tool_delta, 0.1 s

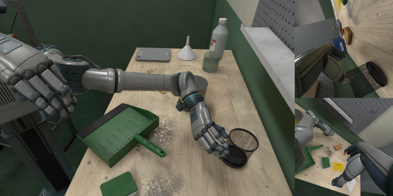R -201 218 276, 0 100 0, 96 0 -28, 93, tips 15 -10 122, 21 103 119, 4 105 123, -13 105 119, -28 101 98. L 199 460 343, 79 47 -40, 45 0 89, 61, tips 15 -10 122, 21 -85 123, 4 -86 123, -13 -86 119, -27 -87 105. Camera 1461, -3 63 78, 100 4 0

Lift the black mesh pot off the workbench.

R500500500 L508499497500500500526t499519500i500485497m500484500r500486500l500489495
